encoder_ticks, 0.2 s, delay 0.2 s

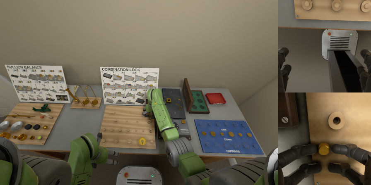R joints -16 0 38 57 141 116 67, 503 -78 -3, 0 0 -100, 1 100 0, 23, tips 18 -20 130, 18 19 130, -18 13 130, -18 -13 129. L joints -6 -68 43 134 125 141 -139, 188 187 120, 0 0 -100, 0 -100 0, 126, tips 18 74 147, 18 -74 147, -18 -74 147, -18 74 147. Torso joints 781. Base. Camera 106 2 790, 61 1 -79, 2 -100 0
1870,2046,2482,2696,3657,3369,2815,23,18,-20,130,18,19,130,-18,13,130,-18,-13,129,1985,1279,2542,3568,3473,3653,464,126,18,74,147,18,-74,147,-18,-74,147,-18,74,147,781,0,0,2048

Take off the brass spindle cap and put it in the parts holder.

1870,2041,2489,2699,3650,3379,2810,39,18,-25,131,18,30,131,-18,21,131,-18,-20,130,1985,1279,2543,3568,3473,3653,464,126,18,74,147,18,-74,147,-18,-74,147,-18,74,147,781,0,0,2048
